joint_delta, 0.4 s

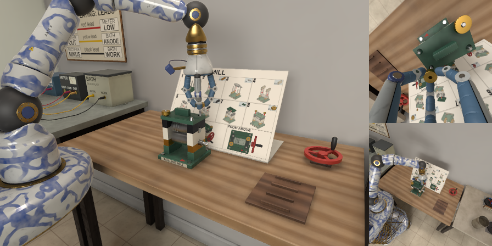R joints -5 35 -59 89 30 72 -85, 454 -284 187, 1 -4 -100, 89 45 -1, 22, tips 0 -19 146, 17 9 146, -17 9 145. Torso joints 473. Base. Camera -169 -658 383, 77 54 -33, 56 -83 -4

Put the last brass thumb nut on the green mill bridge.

R501499506517511478498485t500511495i487491493m514492493
